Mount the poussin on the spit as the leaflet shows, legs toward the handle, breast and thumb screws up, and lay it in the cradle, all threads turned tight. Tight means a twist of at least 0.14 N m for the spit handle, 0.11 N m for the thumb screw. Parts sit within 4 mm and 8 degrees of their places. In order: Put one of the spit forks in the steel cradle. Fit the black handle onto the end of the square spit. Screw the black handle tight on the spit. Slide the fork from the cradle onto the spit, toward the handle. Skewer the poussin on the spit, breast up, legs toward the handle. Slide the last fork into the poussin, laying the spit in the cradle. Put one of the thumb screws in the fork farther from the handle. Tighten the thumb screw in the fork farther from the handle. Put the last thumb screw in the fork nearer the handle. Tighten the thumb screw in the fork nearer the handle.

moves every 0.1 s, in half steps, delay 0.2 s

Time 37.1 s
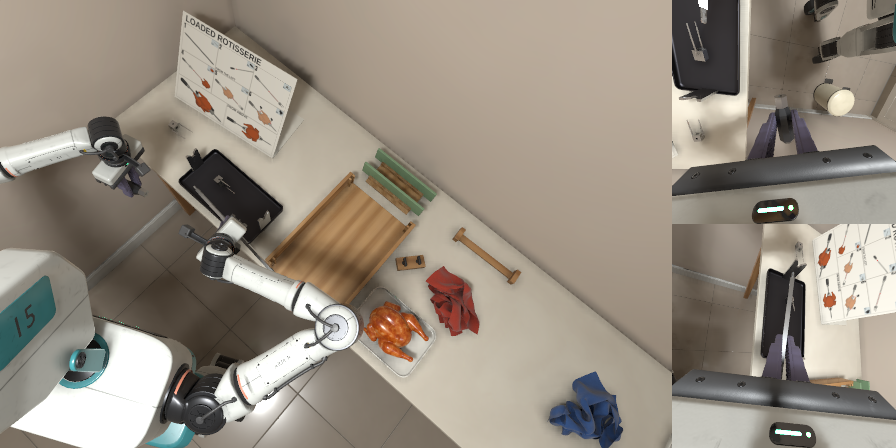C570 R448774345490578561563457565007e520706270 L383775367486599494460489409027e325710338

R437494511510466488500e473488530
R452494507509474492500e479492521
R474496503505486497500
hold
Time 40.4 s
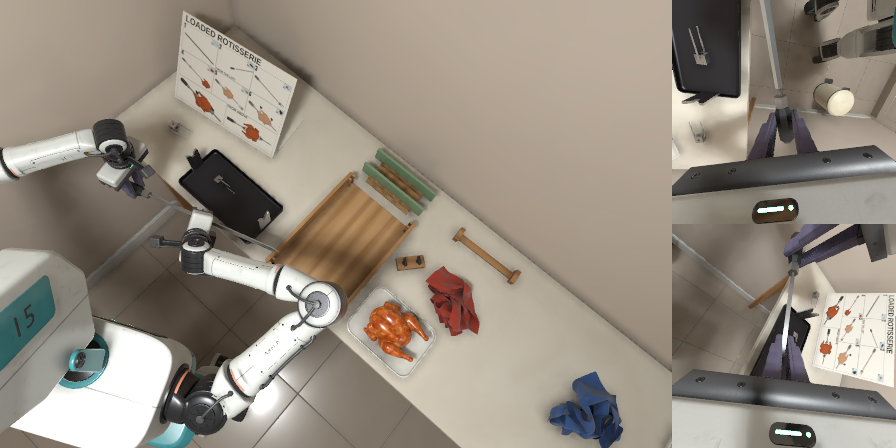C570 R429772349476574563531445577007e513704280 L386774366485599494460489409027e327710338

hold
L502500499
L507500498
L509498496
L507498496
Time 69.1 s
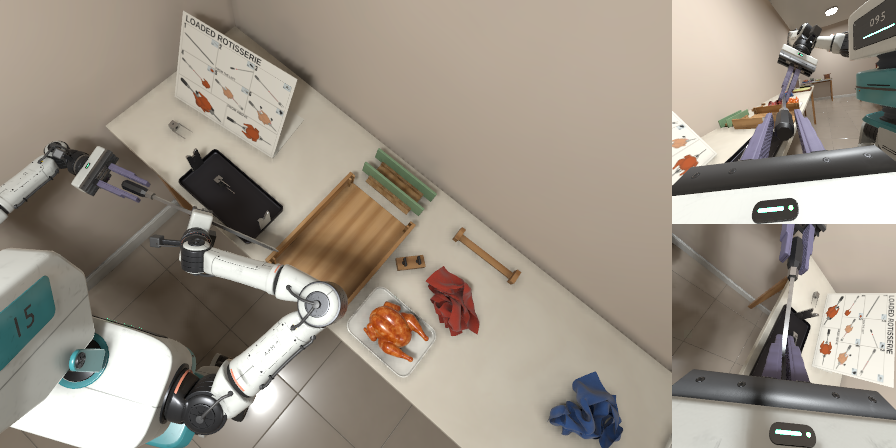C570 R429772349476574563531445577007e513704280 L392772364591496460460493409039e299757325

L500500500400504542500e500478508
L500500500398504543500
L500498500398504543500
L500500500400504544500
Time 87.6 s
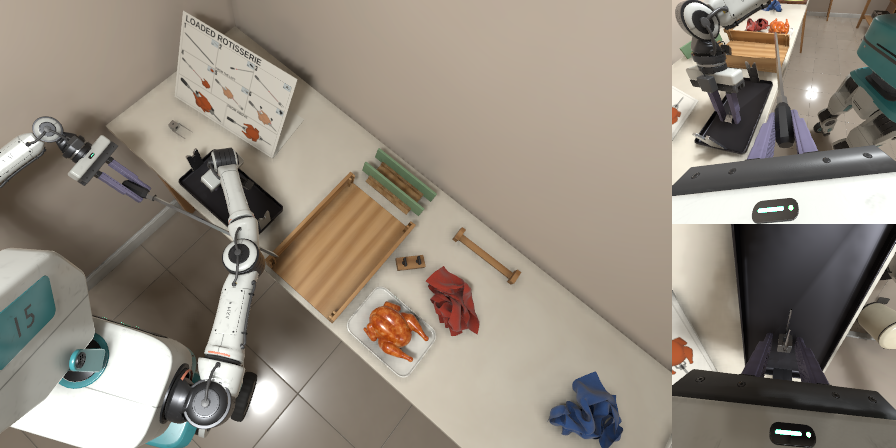C570 R433818394478596519435500424042e468740309 L391777363571559462460489409027e298737329

R500498500500500500460
hold
R500500500500500500469
hold
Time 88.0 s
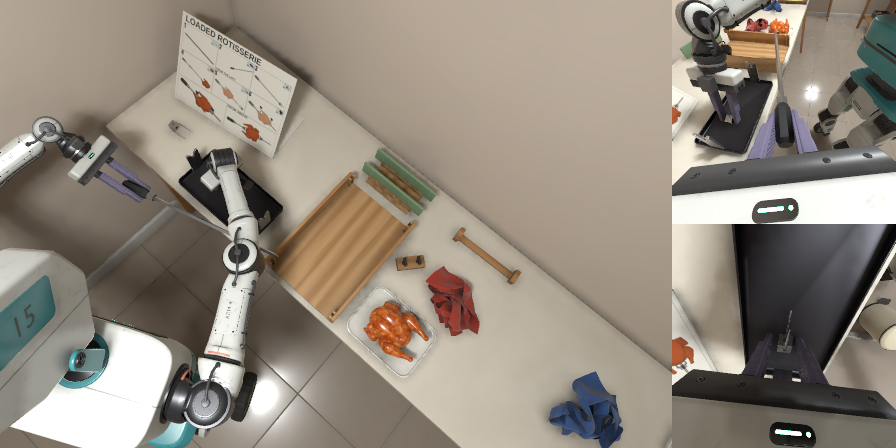C570 R433818394478596520434501425031e468740309 L391777363571559462460489409027e298737329

hold
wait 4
R500480500
R502458499
R522436504511494499500
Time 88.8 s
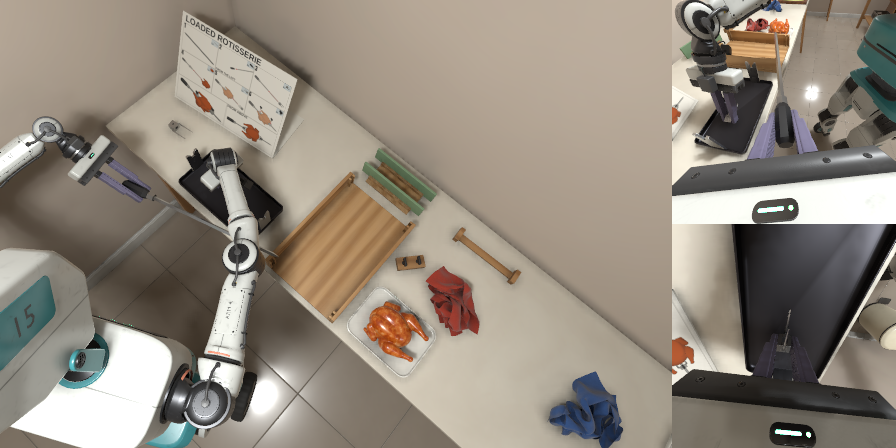C570 R433817394478596520434501424023e468740309 L391777363571559462460489409027e298737329

R543424508524488496500
R570420510535480495500
R582424511543474494500
R586426512548474493500
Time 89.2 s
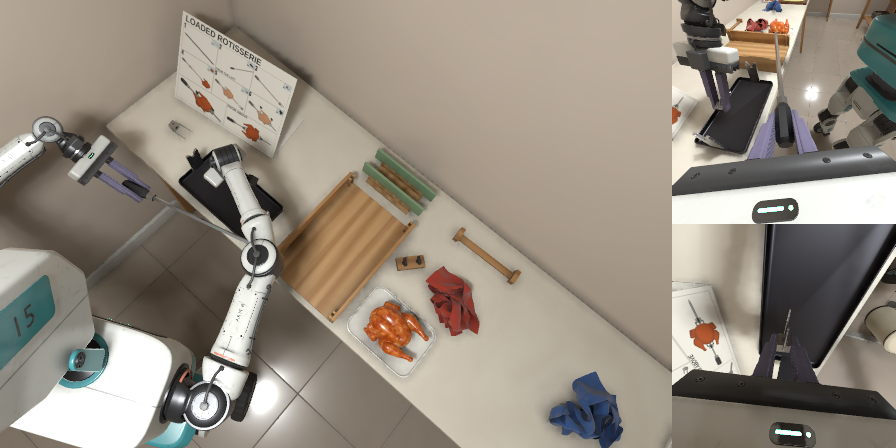C570 R440803395479593530440512421023e480732307 L391777363571559462460489409027e298738329

R585426510548474493500
R587424510548472493500
R586424512548472493500 L501496502501500496500
R584424512548474493500 L503486511509496496500
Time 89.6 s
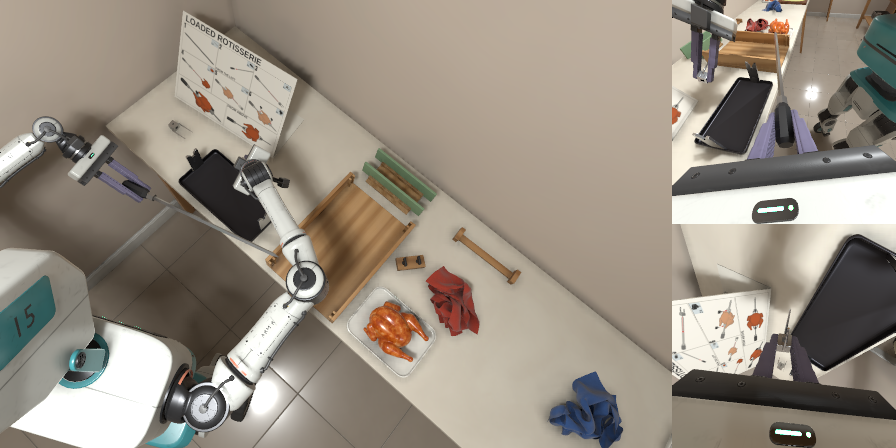C570 R459786397475578557457544421023e505725293 L391777363571559462460489409027e298738329

R583424509548474493500 L504476522518490495500
R583424507548474493500 L506466531527486491500
R581426507548474493500 L506460537532484490500
R581426507548476493500 L507456541534482491500
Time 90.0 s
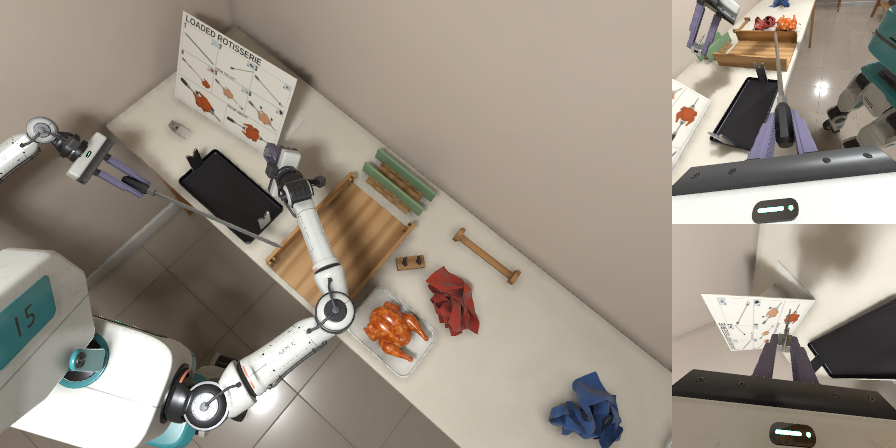C570 R478769400465556576476573436023e520729278 L392774367574562472465500406027e296736328

R582426505548476491500 L507454541536482492500
R582424505548474491500 L507454541536484490500
R580422504548474491500 L506454543536484490500
R564432502548476491500 L506452545538482492500
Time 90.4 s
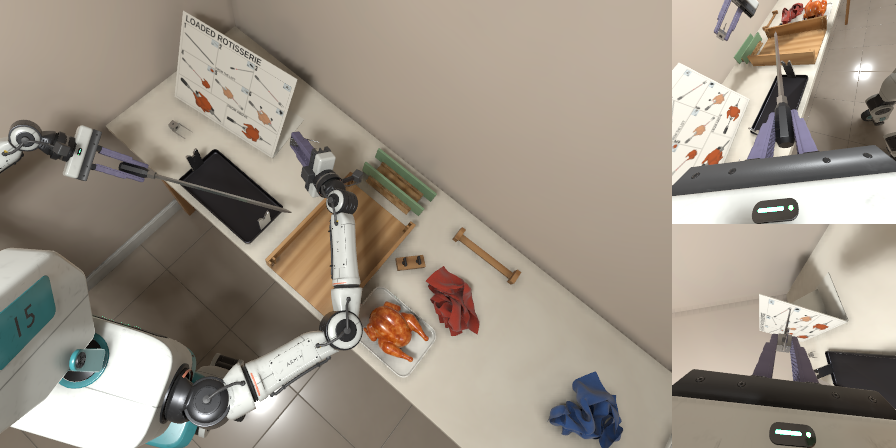C570 R497753401452530583490592462023e525741270 L394764376578562501479528406027e289733323

R542450498543478494500 L504448543538482492500
R509480496528486496500 L505450541538482490500
R482506497 L505452541538482490500
R480512498 L505454535531486492500e494488492
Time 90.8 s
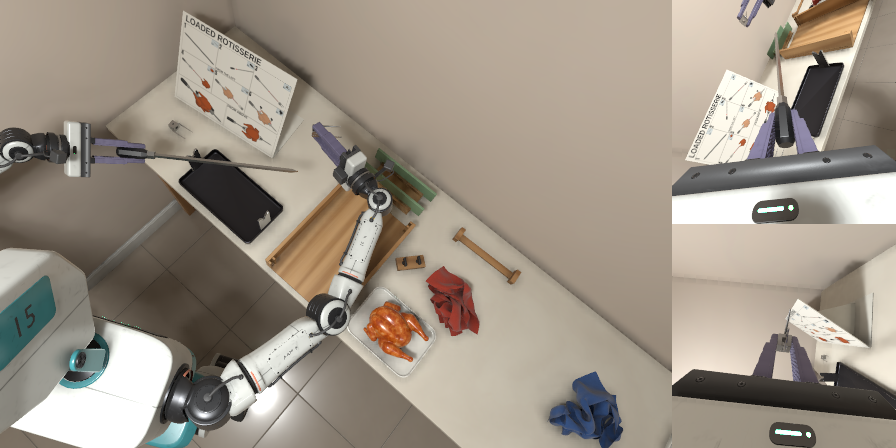C570 R509741400438505579499600493023e518745279 L395754386578555530494555416027e285731319

L505460526525490493500
L502476515516494494500
hold
R498500499 L500498500
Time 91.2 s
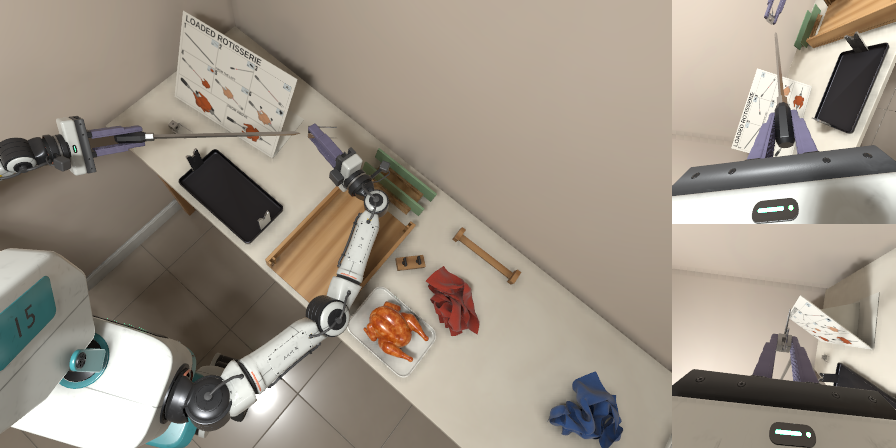C570 R506742400438504578500600495023e518748279 L396746393576543549504572431027e284729317

hold
L501498498501500496500
L501498498
hold
Re506488495 L500498500501500496500
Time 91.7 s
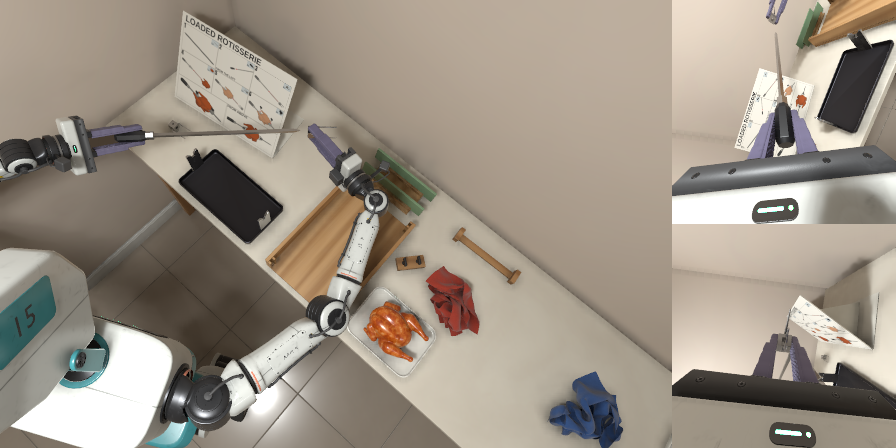C570 R506742400438504578500600495023e518748279 L396745393576542550505573432027e284729317

Re508482494
Re508480494
Re507480496
Re507478498
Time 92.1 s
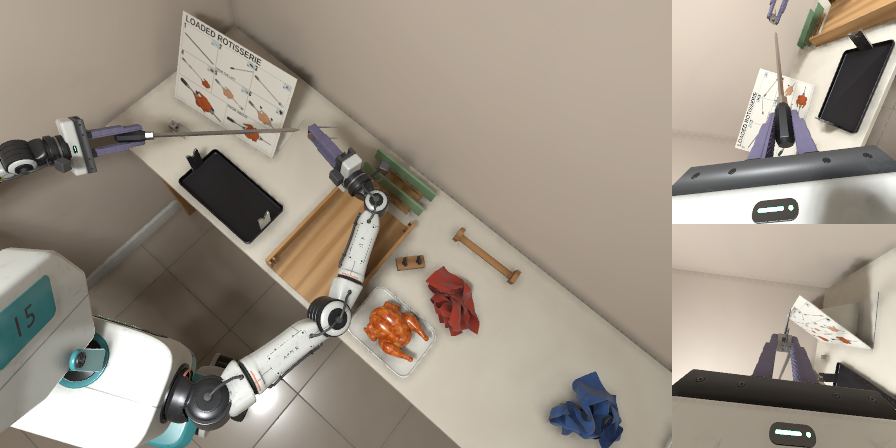C570 R505742400438504578500600495023e519746278 L396745393576542550505573432027e283729317

R500500500
R499502504
R496506507501498502500
R495510509
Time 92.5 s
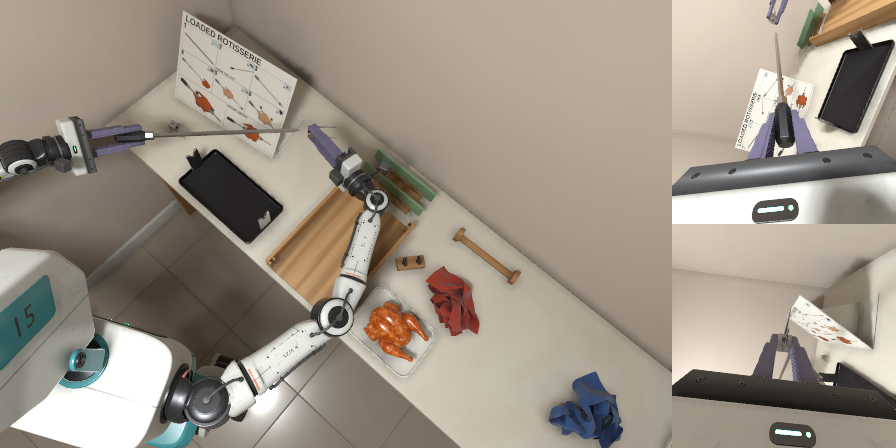C570 R506743400438504578500600495023e520742277 L396746393576542550505573432027e283729317

R495512511501496504500
R495512511
R492512512501498504500
R495512511501496504500
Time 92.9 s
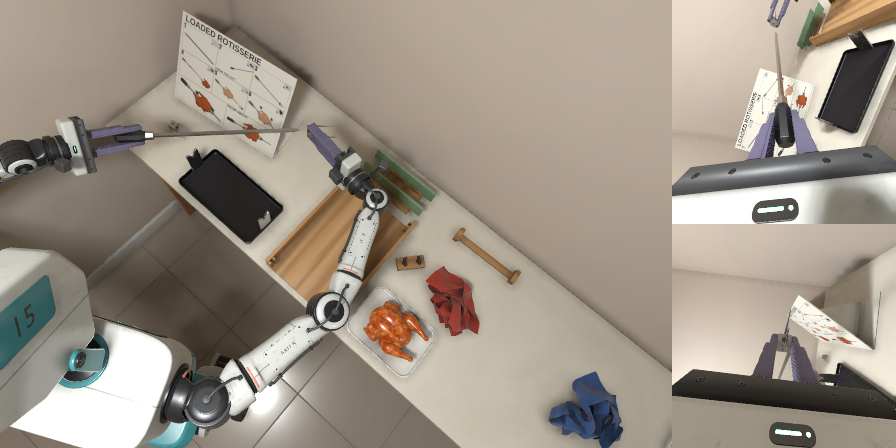C570 R505745402436502577498600495023e516743282 L396745393576542550505573432027e283729317

R493514510
R491512510499498502500
R490510507499498504500e458492536
R484504504e493502509
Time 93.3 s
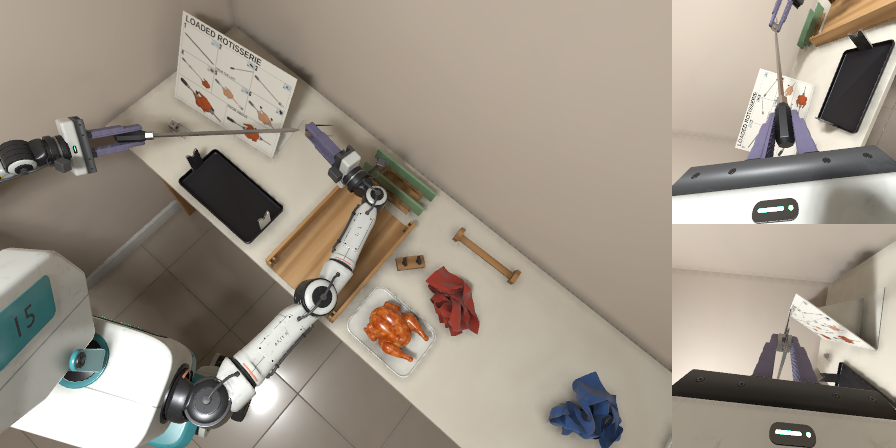C570 R503748405434500575496600496023e509742289 L396746393576542550505573432027e283729317

R477500500500498500500e531512471
R483498495
R487500496
hold
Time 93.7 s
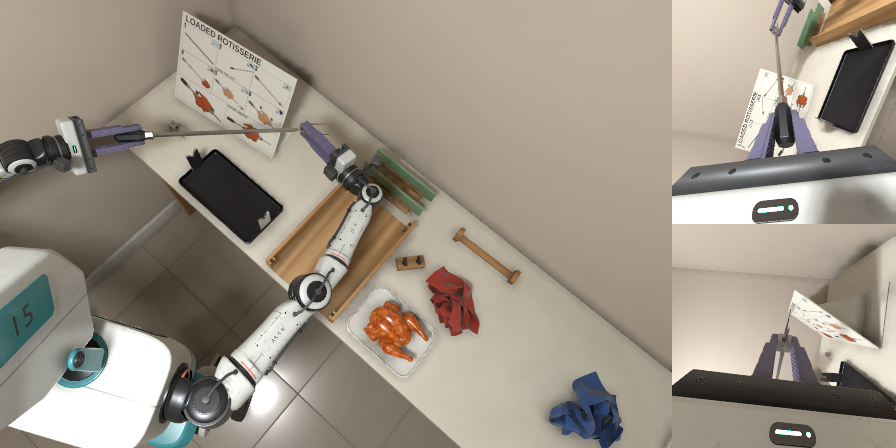C570 R500749406433500574494600495023e508743290 L396746393576541550505573432027e283729317

hold
hold
hold
R492496498 L506498500
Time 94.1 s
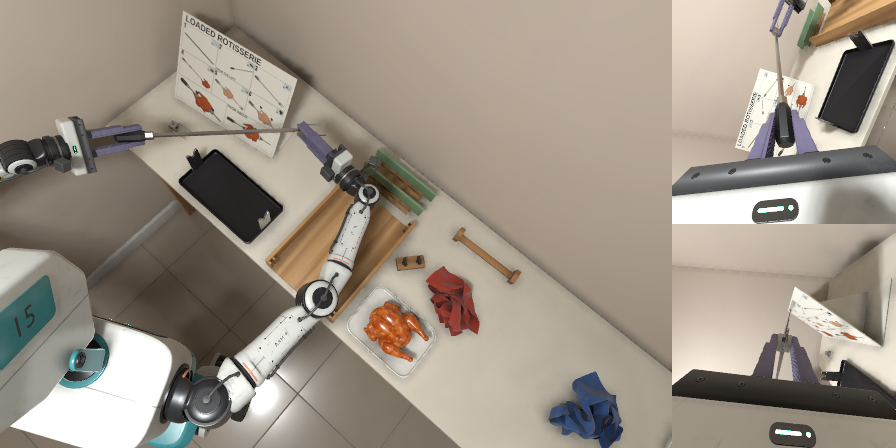C570 R498749405433500574494600495023e511744288 L396745393576542550505573432027e283729317

R483494495 L512498501
R477496493502500501500 L520498502
R471498494 L525500501
R464498494 L528500504
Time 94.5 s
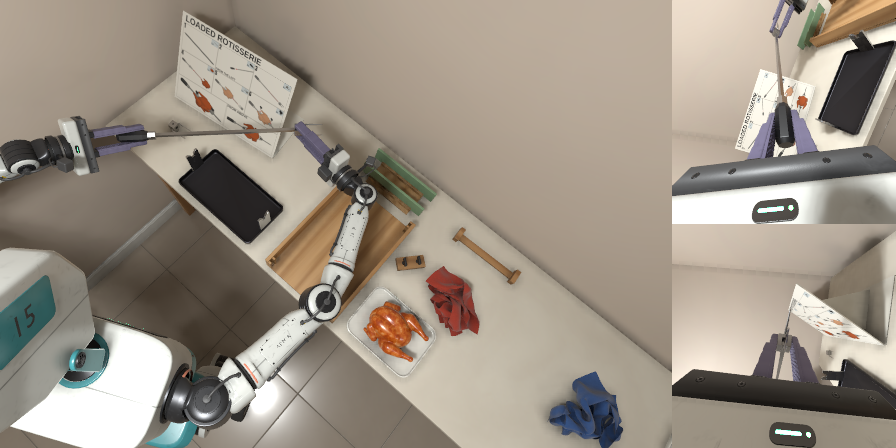C570 R496748405433500574494600495023e513745285 L398745394576541550505573432027e284729318

R460496495 L532500505
R458496494 L534500506
R456496494 L534500504
R459496492 L532500503
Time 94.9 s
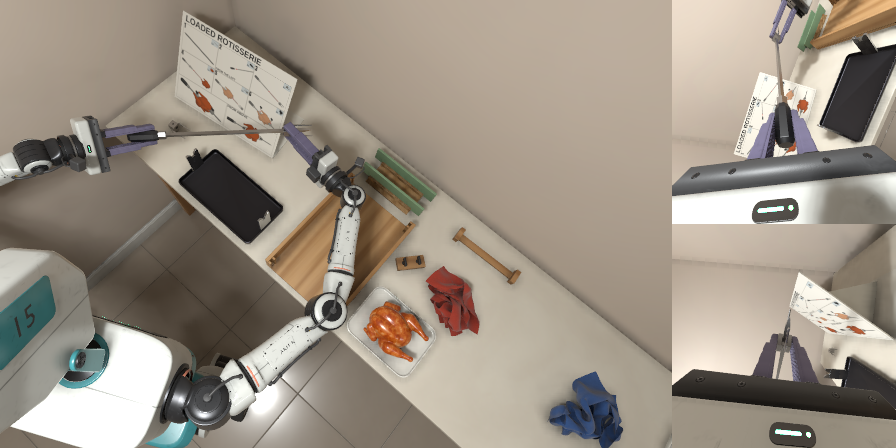C570 R488748404433499575494600496023e516747281 L404746395576541550505573432027e288729322

R459496492 L532500503
R459496492 L534500506
R456496494500498500500 L534500504
R456496494 L534500504
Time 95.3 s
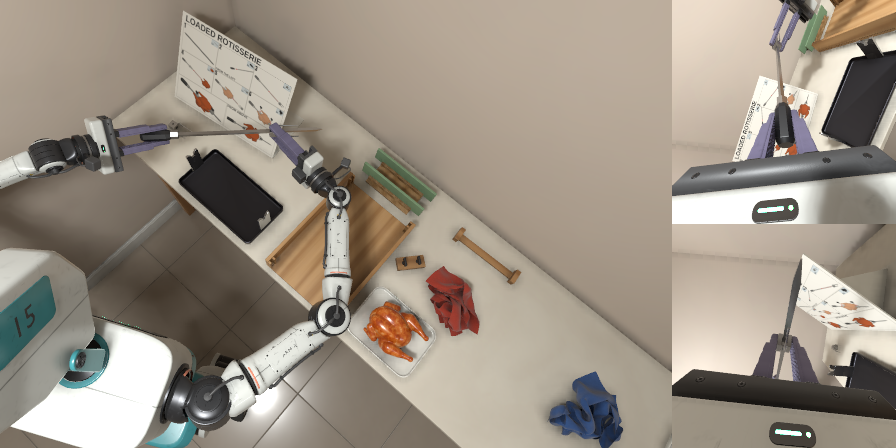C570 R478747403433499575494600496023e519748278 L412746395576541550505573432027e294729326

R456496494 L532500505
R459496492 L532500505
R459496492 L532500503e530490517
R462498493 L530500503e525490514
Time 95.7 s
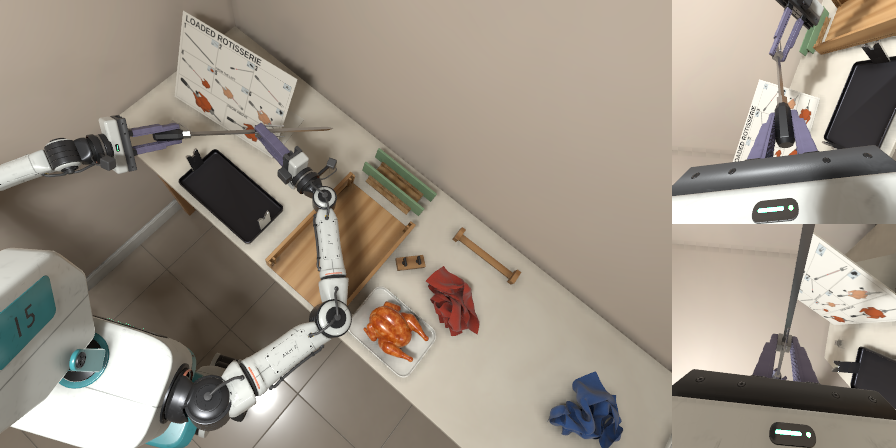C570 R469747402433499574494600496023e519748277 L419747396576541550505573432027e300729331

R466498494 L528500504e525498514
R472496496 L522500504e523506513
R476496495 L516498503
R480498496 L512500501
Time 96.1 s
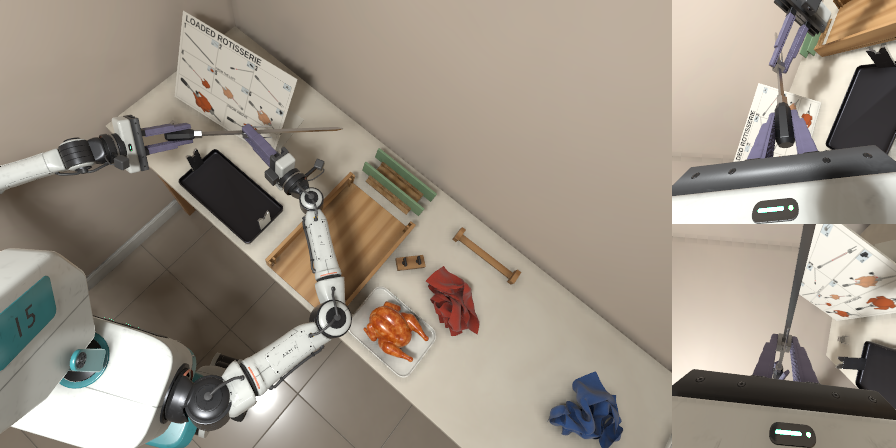C570 R461746400433499574494600496023e519749276 L426747397576541550505573432027e305727334

R486498498 L510500503
hold
L500498500
R499498498
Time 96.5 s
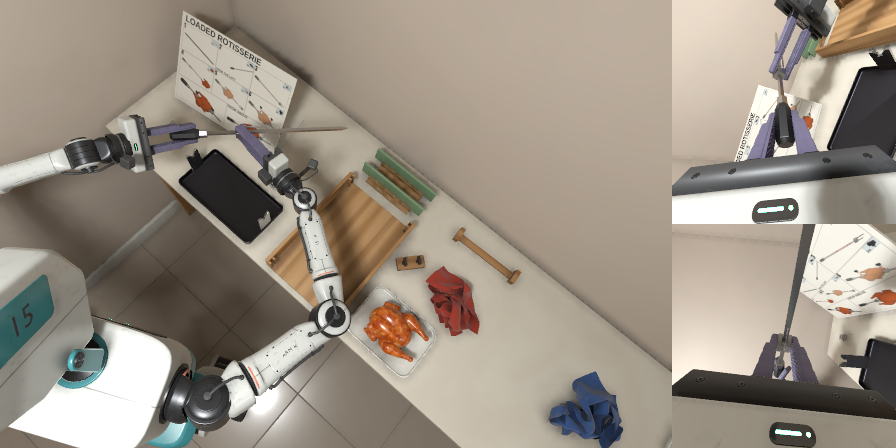C570 R457746400433499574494600496023e519748277 L429747398576541550505573432027e308728335

hold
R500500500500500500519
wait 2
R501498498
hold
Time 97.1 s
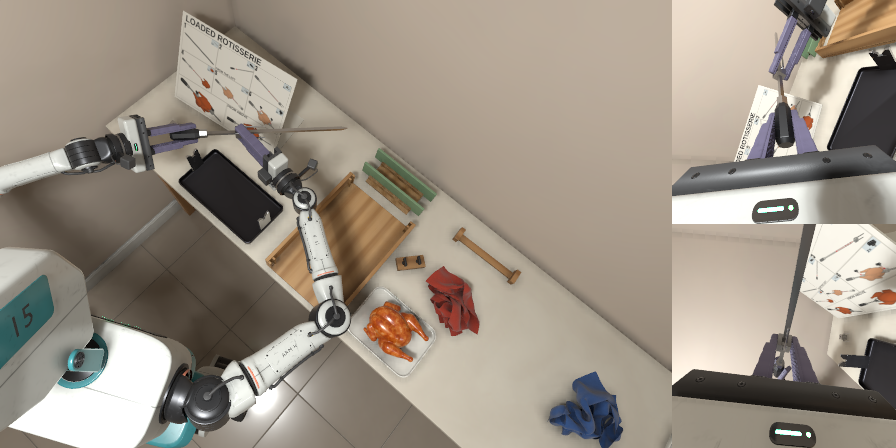C570 R457746400433499574494600496023e519748277 L429747398576541550505573432027e308728335

hold
hold
hold
hold
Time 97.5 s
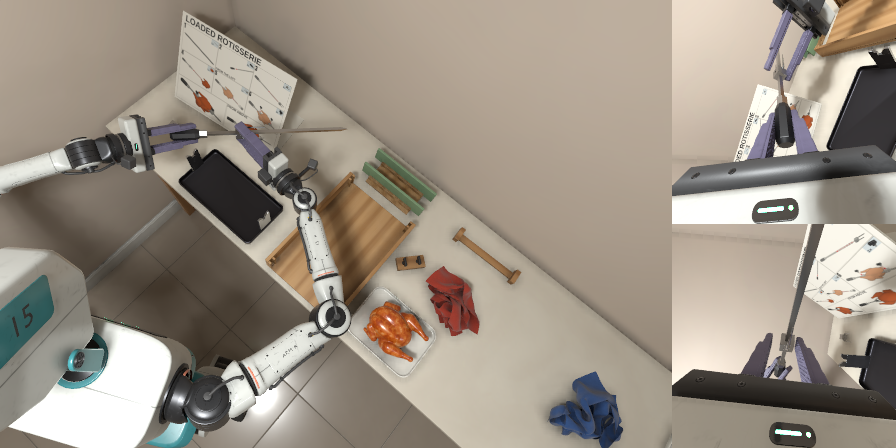C570 R457746400433499574494600496042e519748276 L429748398576542550505573432027e308728335

R513500485
R528500468
R545502453498502499500
R555506441494504500506
R565516433482510499500
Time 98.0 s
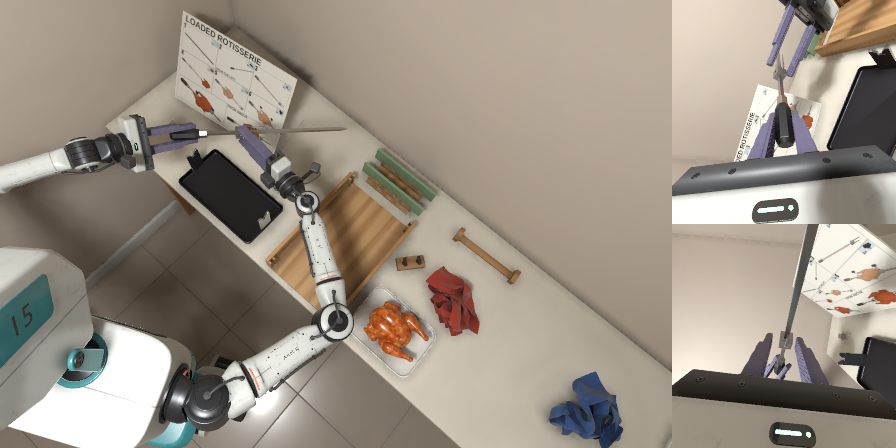C570 R460746397433499574494600496042e521748273 L429748398576542550505573432027e308728335

R573526427471518498512
R576530424467522499500
R577534422463522498510
R579534421463522498500
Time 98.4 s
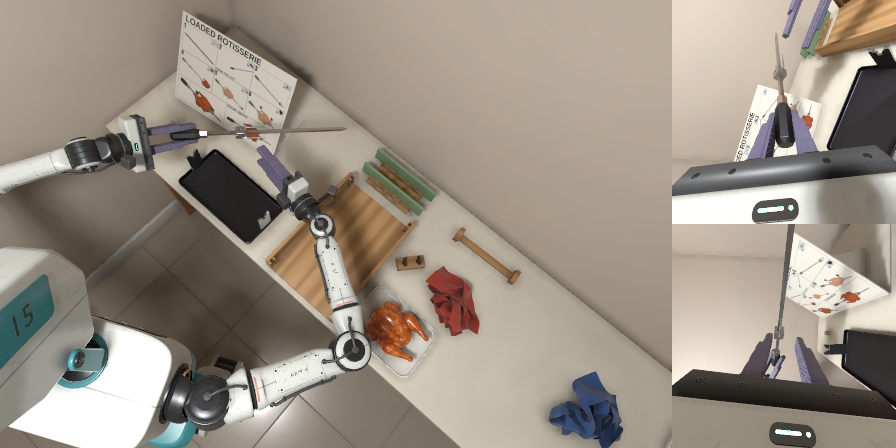C570 R474750382440510579494598483051e531741255 L429748398576542550505573432027e308728335

R579534421463522498505
R579536421461522497500
R579536421461522497506
R580536419461522497500
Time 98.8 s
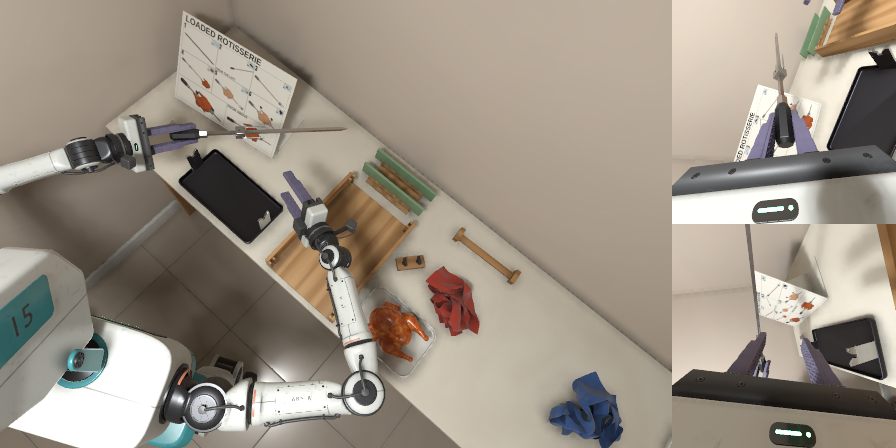C570 R492757365454532583490591459066e535727235 L429748398576542550505573432027e308728335

R580536417459522497506
R580536417459524497500
R581536415461524497506
R581534413461522497500
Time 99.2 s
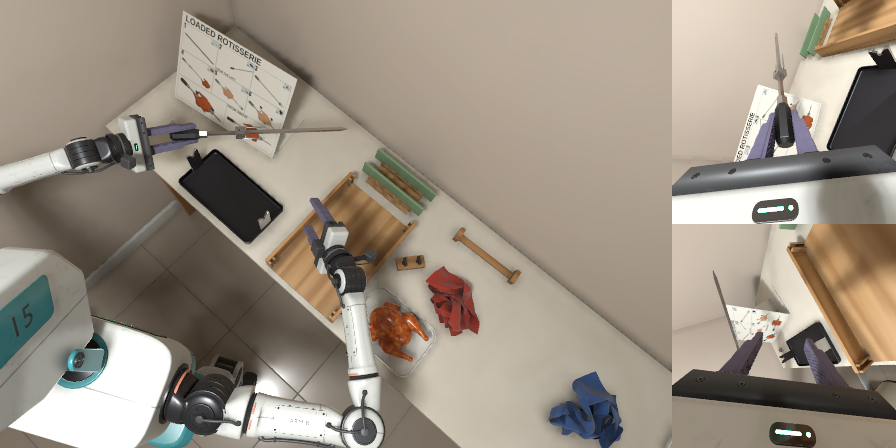C570 R509765346469556577482576437078e534729220 L429748398576542550505573432027e308728335

R581532413461522497506
R581532413461524497500
R582532411459524497506
R580530411459522497500
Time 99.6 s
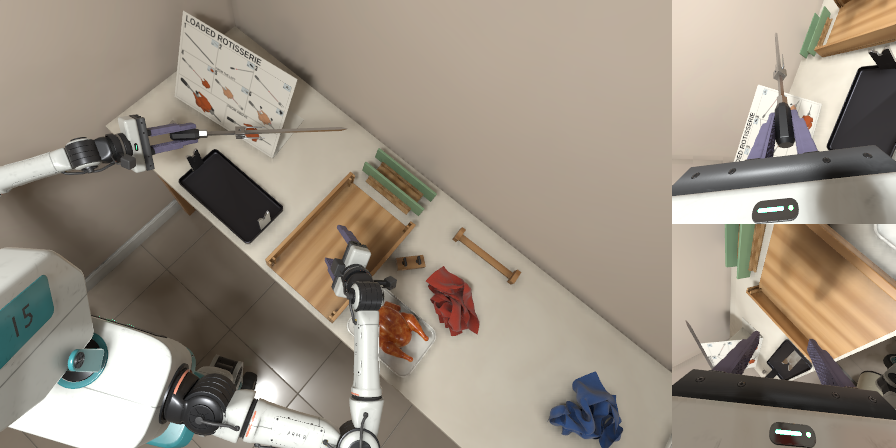C570 R526772327482576562470556423090e532733211 L429747398576542550505573432027e308728335

R578530410461522497506
R578530410461522497500
R578528410459524497506
R578528410459524497500
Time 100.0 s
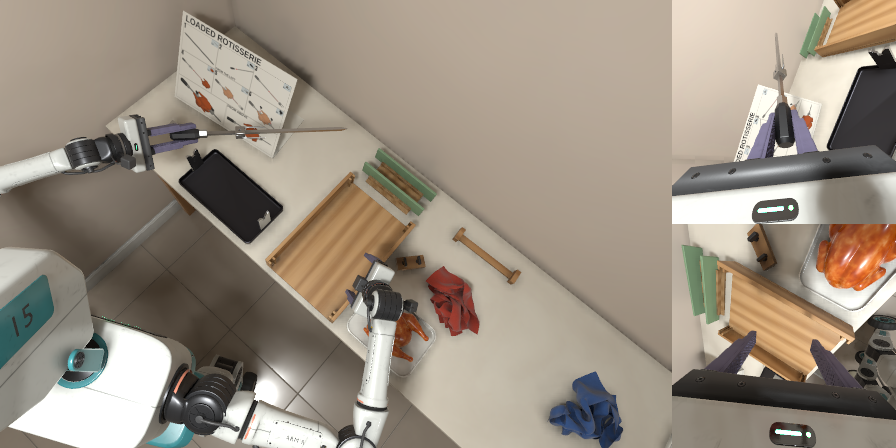C570 R543779308493591540456533417102e531733209 L429748398576542550505573432027e308728335

R575528411461522497504
R567534419465520498500
R554540434471516498500
R531542463484508497500
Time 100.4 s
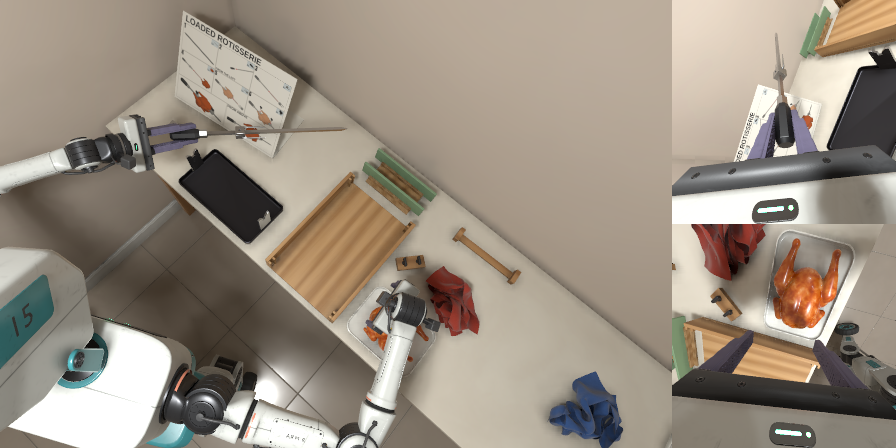C570 R560786288499599513441510420112e532732211 L429748398576542550505573432027e308728335

R510538488494502498500
R501522498 L500496500502500494500
hold
hold
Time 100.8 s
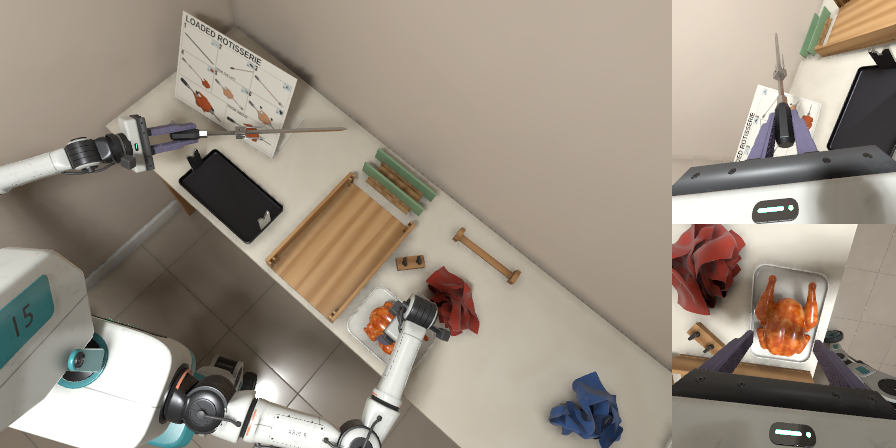C570 R568795279500600500435500424112e532731213 L429748398576542550505573432027e308728335

hold
R499510502
R499520502500502500500
R500530500
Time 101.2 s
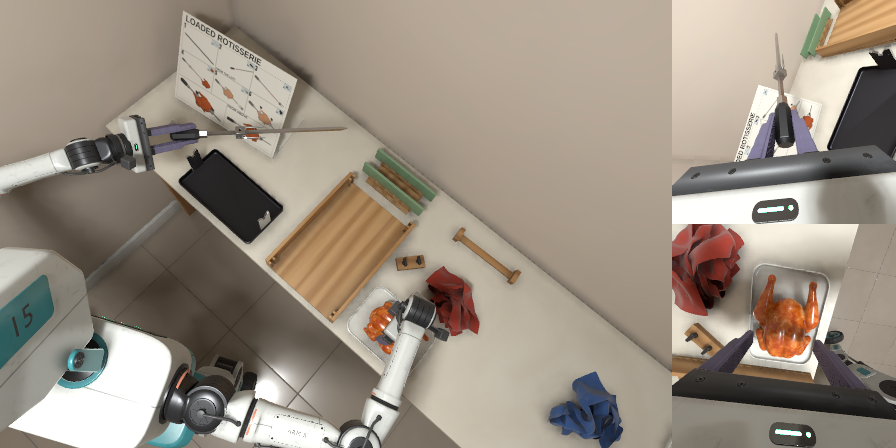C570 R567796279500600500435500424112e532731212 L429748398576541550505573432027e308728335

R500534500
R500534500
R500530500
R500526500
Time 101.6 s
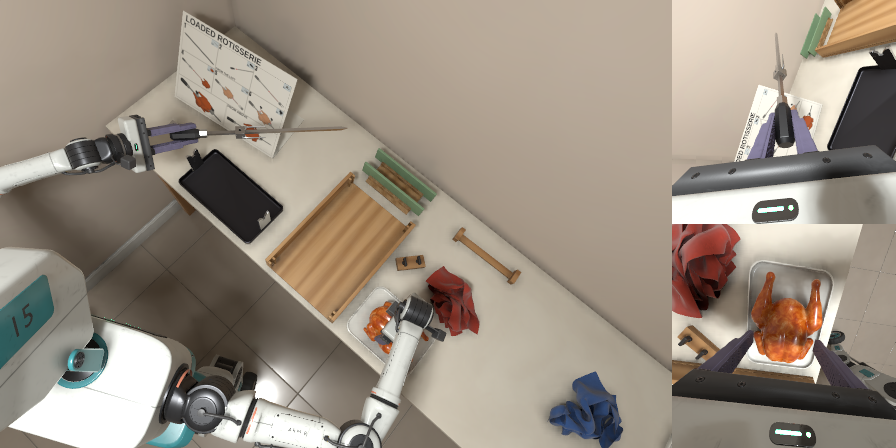C570 R567802279500600500434500425112e532732213 L429747398576541550505573432027e308728335

R501520498
R501510498
hold
R500500500500500500493
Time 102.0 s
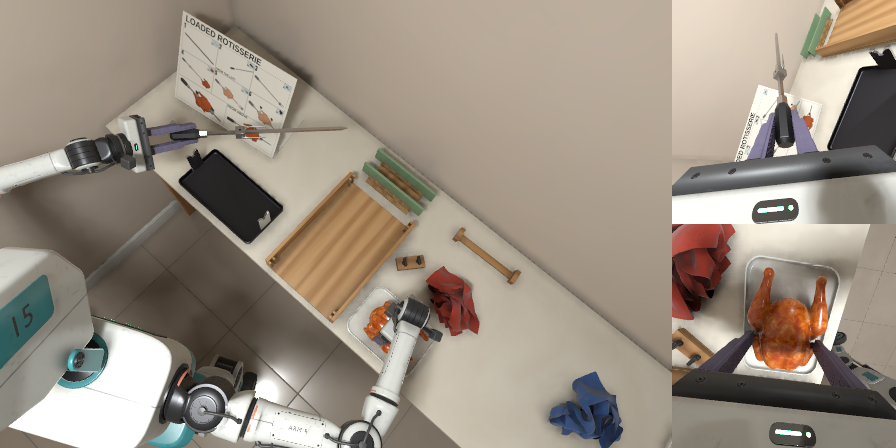C570 R568808279500600500434500425112e532732213 L429747398576541550505573432027e308728335

hold
hold
hold
R501502498500500500493
hold
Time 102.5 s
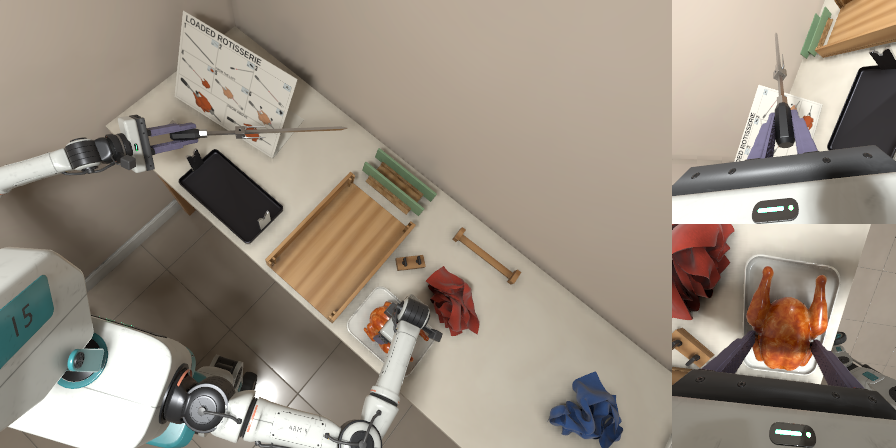C570 R567808279500600500434500425105e532732213 L429747398576541550505573432027e308728335

hold
R500502500500500500493
hold
hold
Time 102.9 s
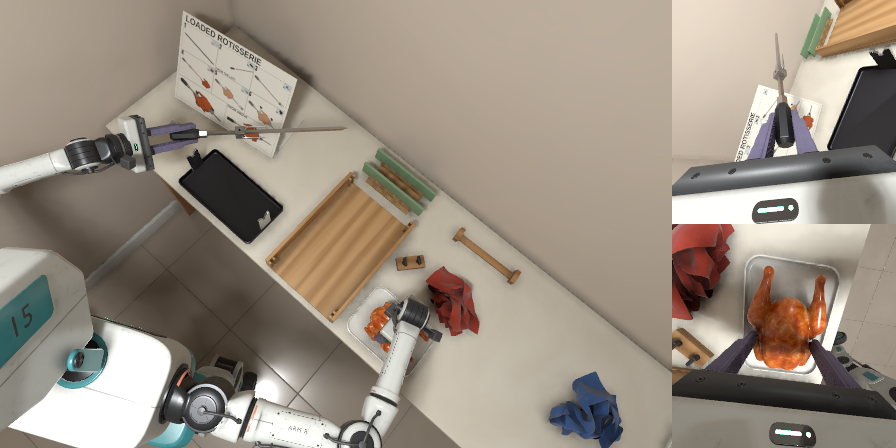C570 R567808279500600500434500425101e532732213 L429747398576541550505573432027e308728335

R500482500
R500460500500498500493
R496436507502490499504
R488424513501480498500
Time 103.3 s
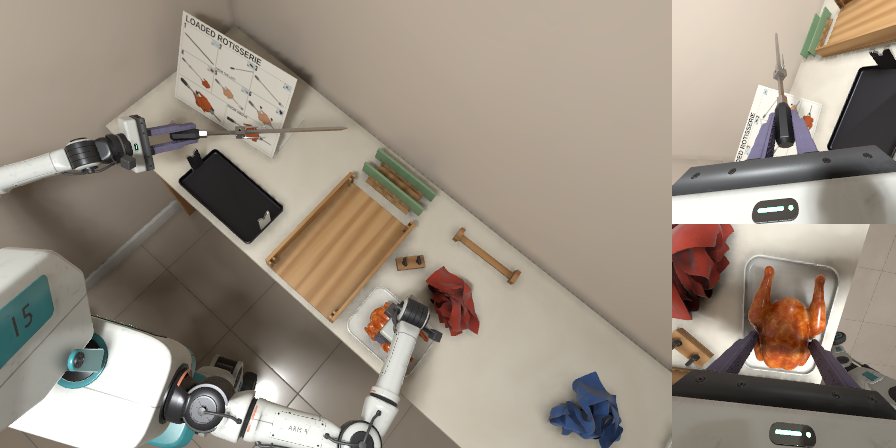C570 R567807279500600499434499425099e532732213 L429748398576541550505573432027e308728335

R479440521500466500500
R476464526500456500500
R474478526500452500500
R473478528501452498500
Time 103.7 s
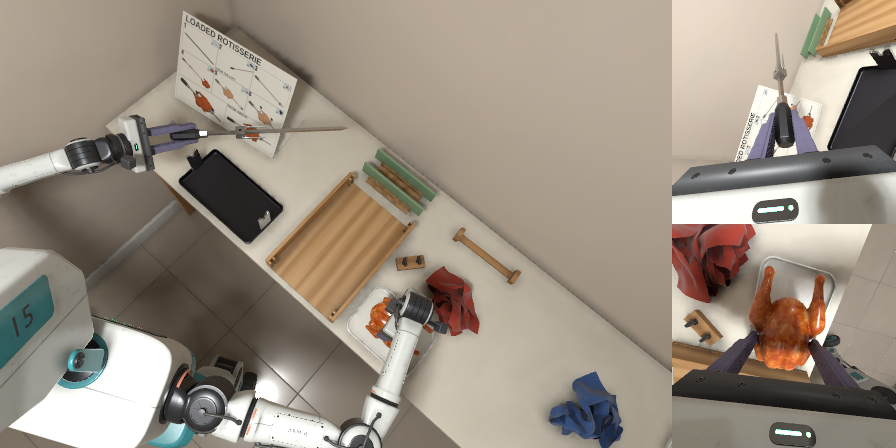C570 R565794282500600500447500415098e533731214 L429747398576541550505573432027e308728335

R473478528501452498500
R473478528500452500500 L495498496
R473478528500452500500 L480506490502506494500
R473476528501452498500 L462516481502510494500
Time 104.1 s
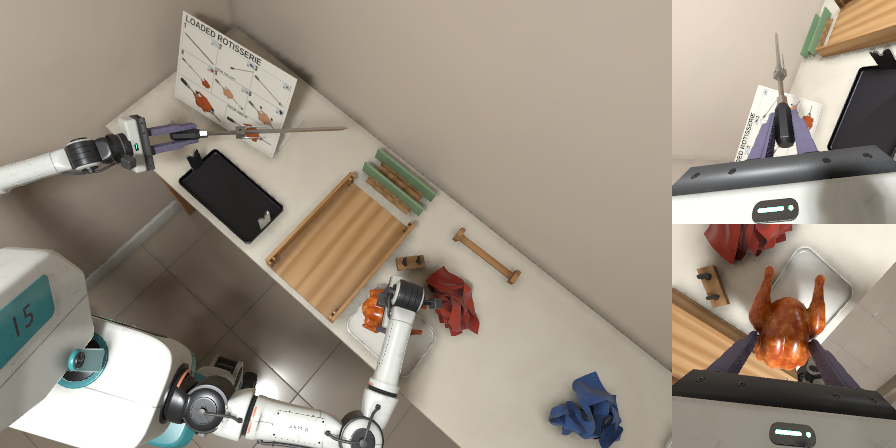C570 R560790288500600500481500402098e533730217 L429747398576541550505573432027e308728335

R471476527501452498500 L441526473502514494500
R473476528500452500500 L431530466502518492500
R474478526500452500500 L427534464502520492500
R474478526501454498500 L425534464504518493500
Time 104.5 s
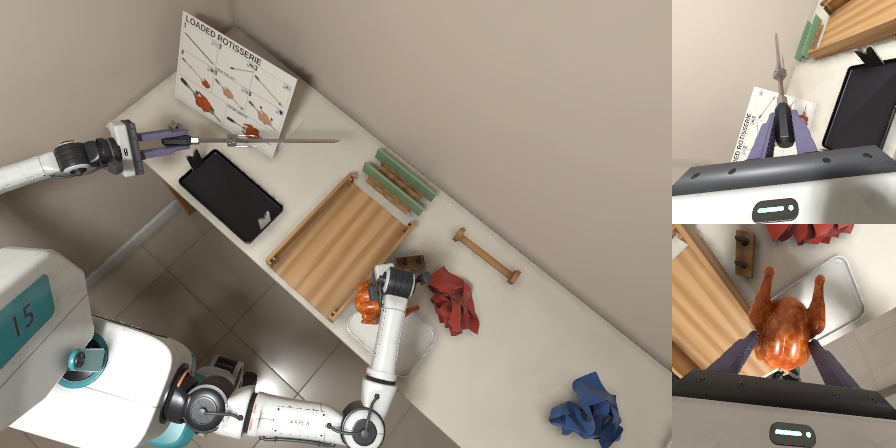C570 R554786294500600500519500402098e534729222 L421751394580540544501574432027e300730331

R473478528501454498500e500486523 L425536464504518495500
R473476528500452500500e500482523 L425538464502518494500
R473476528502452501500 L426536462502518494500
R474478526502452499500 L428536462502518494500
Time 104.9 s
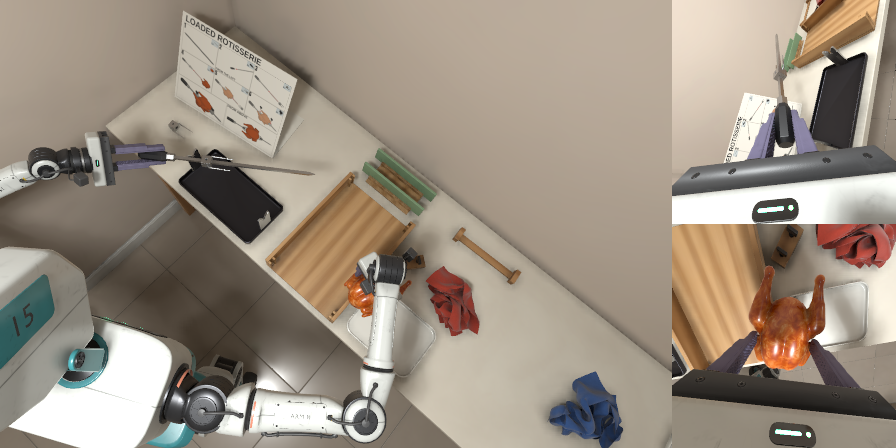C570 R548782300500600500553499415098e535727227 L405760386587537532492575435027e286737319

R474478526501452498500 L439528468502516494500
R473478528500452500500 L455520475502512494500
R473478528500452500500 L477510485
R476478526502452501500 L493502494
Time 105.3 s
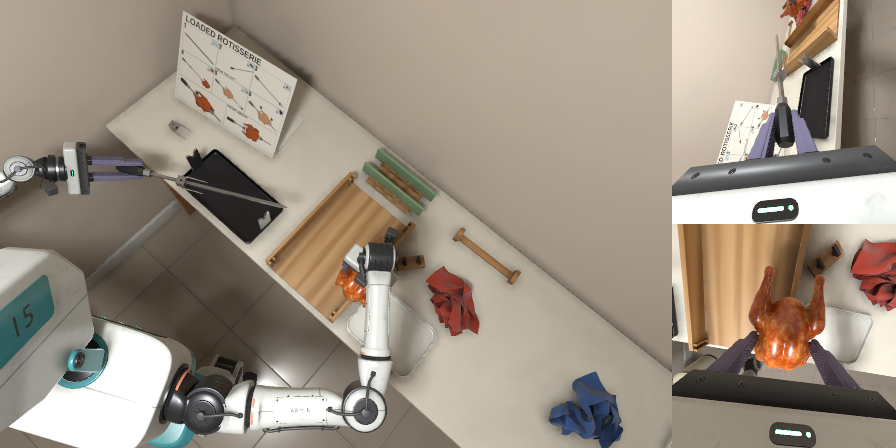C570 R542777306500600500581500441098e535724233 L389768378592535520484577438027e278742309

R473478528502452501500
R473478528500454500500
R473478528501454498500 L500496500497502495500
R473476528502452499500
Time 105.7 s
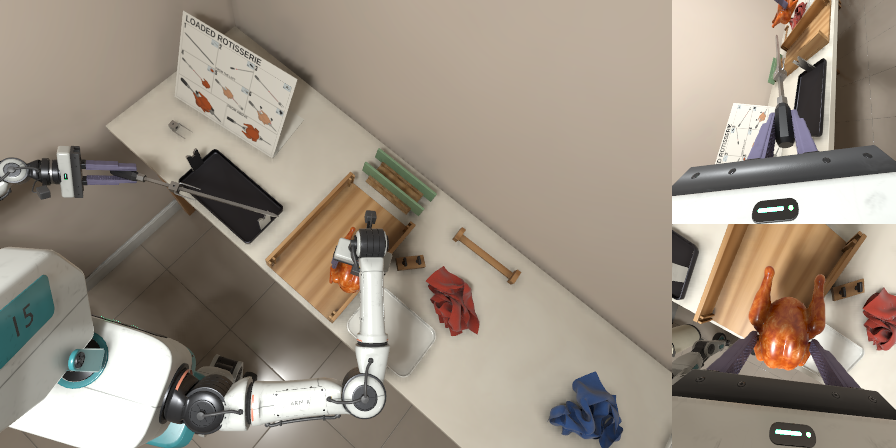C570 R536773313500600500597500475098e534722239 L386769376592534518483577439027e276742306

R474476526502452501500e494484529
R474478526500452500500e492482527 L501496496
R473478528502452501500e492484529
R473478528502452501500
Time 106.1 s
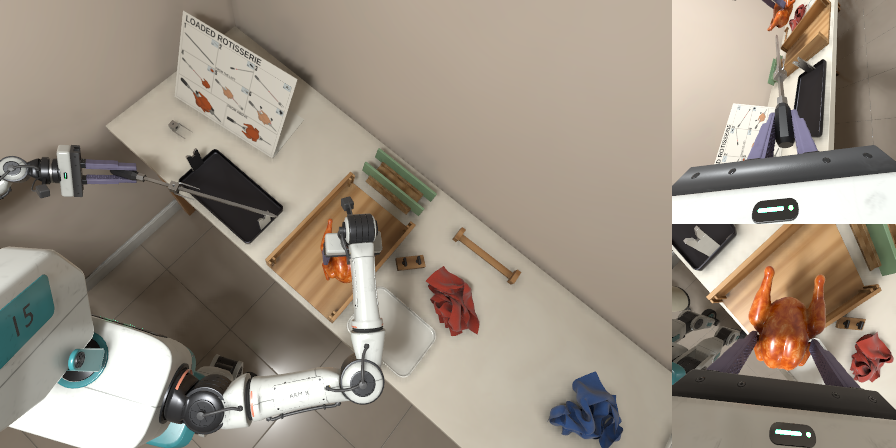C570 R531769319500600500599500512098e533719246 L386769377592534517483577438027e277742307

R474478526502452501500
R474478526500452500500
R473476528500452500500
R473476528502452501500
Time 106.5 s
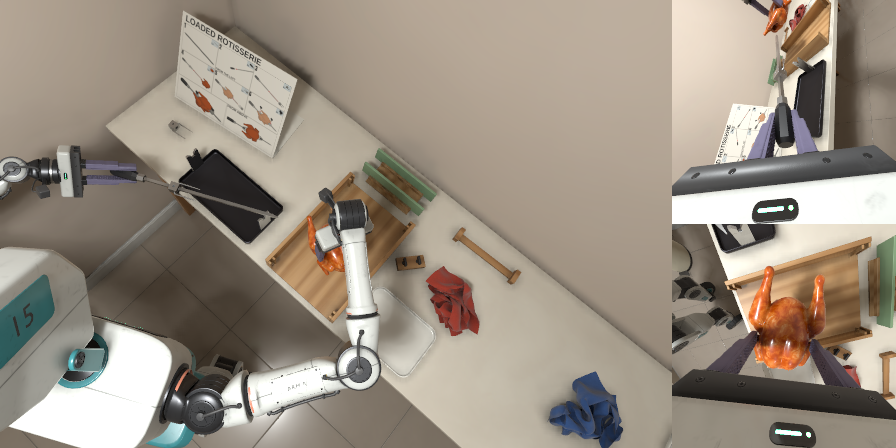C570 R525765325500600500588500548098e531717252 L386769376592534517483577438027e276742307

R474478526502452501500
R474478526500452500500
R473478528500452500500
R471482527502454501500
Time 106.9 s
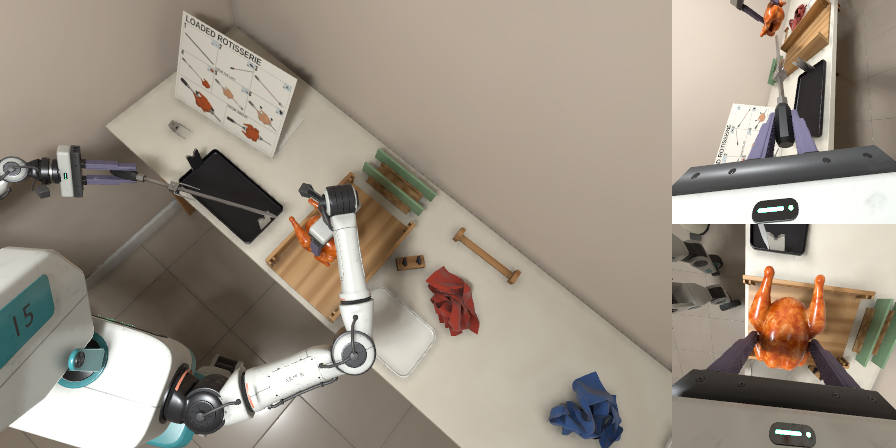C570 R519761331500600500564500577098e528714259 L386769376592534517483577438027e276742307

R468500524502462501500
R465520521502470501500
R469530514500484500500e494502513
R477528506500496500500
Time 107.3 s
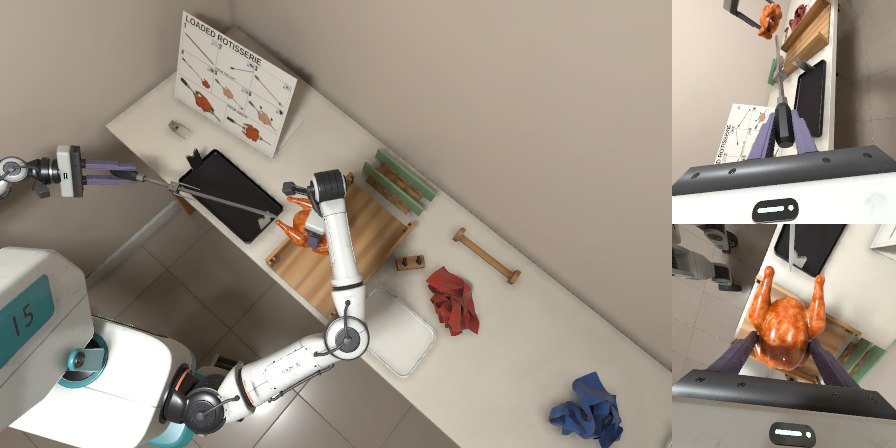C570 R513759337500600500535500594098e525713266 L386769376592534517483577438027e276742307

R487514501
hold
hold
hold
